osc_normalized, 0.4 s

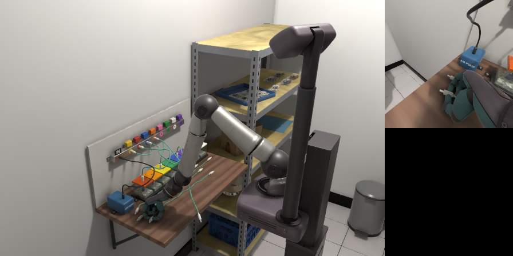R 505 245 859, -15 44 -88, 95 32 0, 0, tips 18 35 106, 19 56 107, 6 44 64, -10 41 57, -21 41 52. Base. Camera -328 1153 1854, 51 -76 -41, -83 -56 0

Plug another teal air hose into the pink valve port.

[-0.182, -0.128, 0.443, -0.244, 0.105, -0.277, 1.00, -0.007, -0.051, 0.036, -0.010, 0.041, 0.034, 0.000, 0.004, -0.007, -0.004, 0.015, -0.011, -0.002, 0.006, -0.004, 0.000, 0.000, 0.000]
